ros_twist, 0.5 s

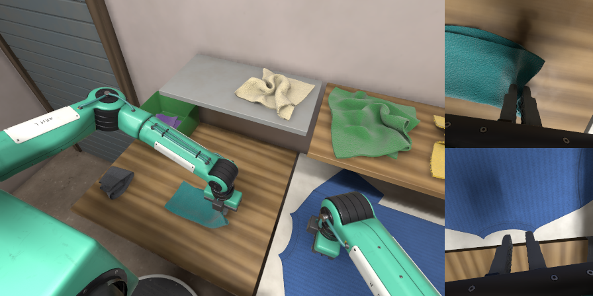R 424 -461 168, 9 -1 -100, -100 -1 -9, 20. L 455 -174 61, 0 -1 -100, -1 -100 1, 7. Base. Camera 119 -328 808, 60 27 -75, 41 -91 -1

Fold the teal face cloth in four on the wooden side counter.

right_twist: {linear: {x: 0.000, y: 0.000, z: 0.000}, angular: {x: 0.00, y: 0.00, z: 0.00}}
right_gripper: {position: 0.020}
left_twist: {linear: {x: 0.002, y: 0.073, z: 0.068}, angular: {x: -0.31, y: 0.01, z: 0.00}}
left_gripper: {position: 0.008}
cmd_vel: {linear: {x: 0.000, y: 0.000}, angular: {z: 0.000}}
